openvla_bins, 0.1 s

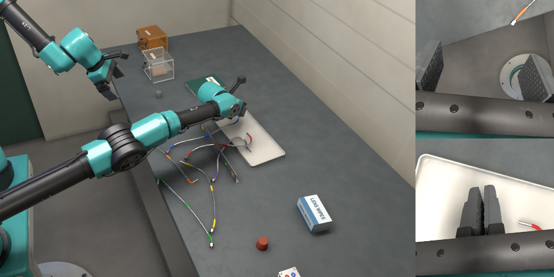R 126 -104 1417, 58 20 79, 73 29 -62, 5. L -313 -181 1283, 42 55 73, -6 81 -58, 94. Camera 953, 4 -73 -69

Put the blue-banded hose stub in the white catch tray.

130 132 134 133 130 128 1 128 128 128 128 128 128 255
